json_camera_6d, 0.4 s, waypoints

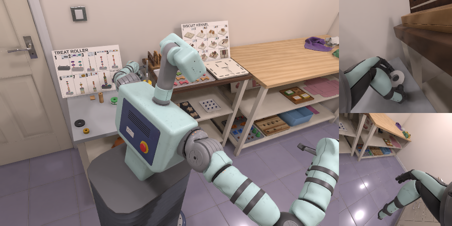R 555 206 859, -8 75 65, 76 -38 53, 81, tips 13 -10 103, 18 89 104, 3 90 105. L -232 -290 1747, 33 56 76, 45 62 -65, 26, tips 14 -13 91, 13 -65 91, 5 -37 60. Base. Camera 942, 8 -75 -65
{"right": {"position": [0.555, 0.206, 0.859], "rotation": [-0.646, -0.538, 0.541, 0.759, -0.380, 0.529], "gripper": 0.081, "thumb": [0.013, -0.010, 0.103], "index": [0.018, 0.089, 0.104], "middle": [0.003, 0.090, 0.105]}, "left": {"position": [-0.232, -0.290, 1.747], "rotation": [0.831, -0.554, 0.045, 0.447, 0.619, -0.646], "gripper": 0.026, "thumb": [0.014, -0.013, 0.091], "index": [0.013, -0.065, 0.091], "middle": [0.005, -0.037, 0.060]}, "base": [0.000, 0.000, 0.000]}

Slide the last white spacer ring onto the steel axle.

{"right": {"position": [0.555, 0.206, 0.859], "rotation": [-0.646, -0.538, 0.541, 0.759, -0.380, 0.529], "gripper": 0.081, "thumb": [0.013, -0.010, 0.103], "index": [0.018, 0.089, 0.104], "middle": [0.003, 0.090, 0.105]}, "left": {"position": [-0.230, -0.308, 1.732], "rotation": [0.831, -0.554, 0.045, 0.447, 0.619, -0.646], "gripper": 0.011, "thumb": [0.013, -0.016, 0.091], "index": [0.013, -0.063, 0.091], "middle": [0.005, -0.037, 0.057]}, "base": [0.000, 0.000, 0.000]}
